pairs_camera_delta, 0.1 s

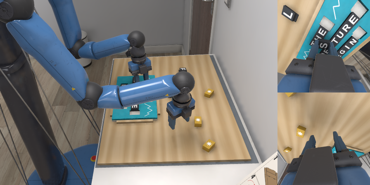R 159 113 1063, 5 65 75, -87 41 -29, 59. L 16 -37 1266, 12 84 53, -92 29 -25, 33. Base. Camera 1590, -6 -80 -60

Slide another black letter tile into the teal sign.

R: position x=+49 y=+24 z=-34 rotation rx=-6.4 ry=-5.2 rz=-5.8 | L: position x=-43 y=+30 z=-34 rotation rx=+0.2 ry=+9.6 rz=+5.5 grip=-9 | base forward=+0 left=+0 turn_left=+0.0
